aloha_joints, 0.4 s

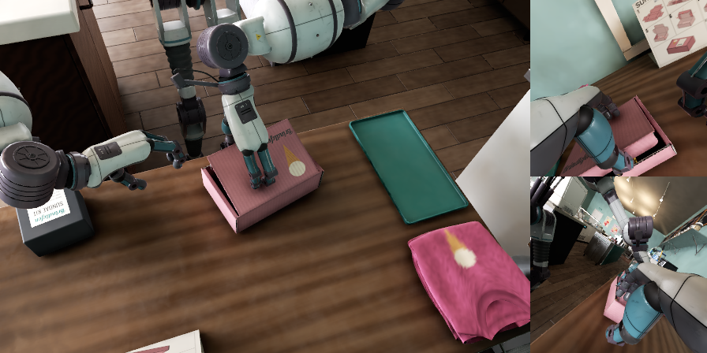R joints 52 60 -52 86 130 -75 -92, 586 -307 124, -4 40 -92, -13 91 40, 65, tips 21 15 153, 30 100 154, 6 101 155. L joints 74 17 -87 103 26 -92 92, 629 -123 104, 3 1 -100, -99 -13 -3, 88, tips 21 -6 154, 30 -112 154, 5 -116 153. Torso joints 550. Base. Camera 1097 -327 835, -48 26 -84, 42 91 4
[1.299, 0.299, -1.525, 1.798, 0.446, -1.611, 1.604, 0.74, 0.021, -0.006, 0.154, 0.030, -0.112, 0.154, 0.005, -0.116, 0.153, 0.909, 1.043, -0.910, 1.494, 2.261, -1.313, -1.610, 0.55, 0.021, 0.015, 0.153, 0.030, 0.100, 0.154, 0.006, 0.101, 0.155, 0.550, 0.000, 0.000, 0.000]

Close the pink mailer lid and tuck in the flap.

[1.284, 0.294, -1.456, 1.732, 0.621, -1.593, 1.529, 0.64, 0.021, -0.012, 0.154, 0.030, -0.107, 0.154, 0.005, -0.109, 0.154, 0.900, 1.156, -0.893, 1.639, 2.148, -1.327, -1.717, 0.30, 0.021, 0.030, 0.153, 0.030, 0.085, 0.154, 0.006, 0.086, 0.155, 0.549, 0.000, 0.000, 0.000]
